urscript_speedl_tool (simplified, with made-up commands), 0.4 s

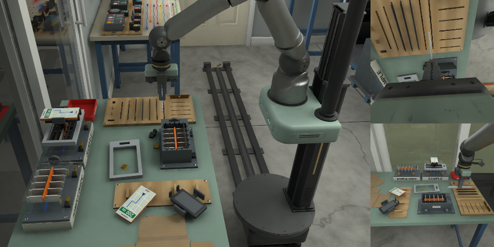R -77 700 1141, 0 100 0, 100 0 7, 2. Base. Camera 1674, 1 58 81, 100 -1 0

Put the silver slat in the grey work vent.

speedl(in_tool([-0.189, 0.050, -0.029, 0.01, 0.00, 0.00]), a=5)
rq_move(255)
set_base([0.000, 0.000, 0.000])
